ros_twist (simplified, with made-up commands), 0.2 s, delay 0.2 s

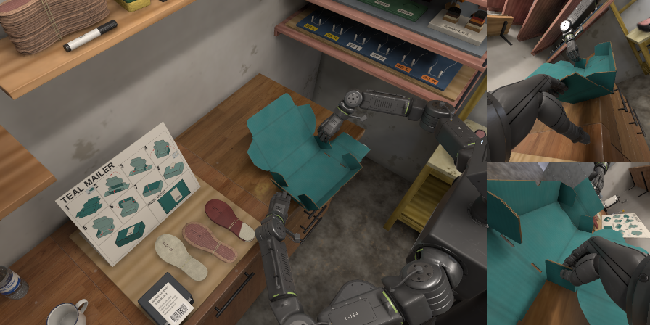R 580 -260 988, 17 -1 -99, 5 100 0, 0, tips 13 32 103, 17 43 104, 4 43 105, -11 42 103, -23 42 92. L 509 126 1009, 12 -38 -92, -38 83 -40, 81, tips 13 11 103, 17 -89 104, 3 -89 105, -10 -90 102, -24 -88 86. Base. Camera 221 696 2082, 39 -47 -79, -76 -65 1

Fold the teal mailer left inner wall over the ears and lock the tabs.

right_twist: {linear: {x: -0.054, y: 0.000, z: -0.037}, angular: {x: 0.01, y: -0.85, z: 0.15}}
right_gripper: {position: 0.000}
right_thumb: {thumb_x: 0.000, thumb_y: 0.000, thumb_z: 0.000}
right_index: {index_x: 0.000, index_y: 0.000, index_z: 0.000}
right_middle: {middle_x: 0.000, middle_y: 0.000, middle_z: 0.000}
right_ring: {ring_x: 0.000, ring_y: 0.000, ring_z: 0.000}
right_little: {little_x: 0.000, little_y: 0.000, little_z: 0.000}
left_twist: {linear: {x: -0.015, y: -0.105, z: 0.001}, angular: {x: 0.03, y: 0.06, z: 0.26}}
left_gripper: {position: 0.081}
left_thumb: {thumb_x: 0.000, thumb_y: 0.000, thumb_z: 0.000}
left_index: {index_x: 0.000, index_y: 0.000, index_z: 0.000}
left_middle: {middle_x: 0.000, middle_y: 0.000, middle_z: 0.000}
left_ring: {ring_x: 0.000, ring_y: 0.000, ring_z: 0.000}
left_little: {little_x: 0.000, little_y: 0.000, little_z: 0.000}
cmd_vel: {linear: {x: 0.000, y: 0.000}, angular: {z: 0.00}}
